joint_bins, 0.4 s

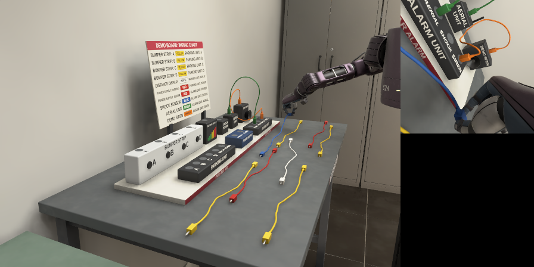R joints 104 123 -124 118 22 -62 46, 223 -584 78, -24 -41 -88, 81 -58 5, 3, tips 13 27 104, 13 48 105, 6 38 53, -8 35 47, -18 34 43. Torso joints 676. Base. Camera 737 931 396, -6 -96 -26, -100 6 -1

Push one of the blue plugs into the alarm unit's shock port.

131 165 162 162 166 126 134 0 128 128 128 128 128 128 128 128 128 128 128 128 128 128 128 128 128 128 128
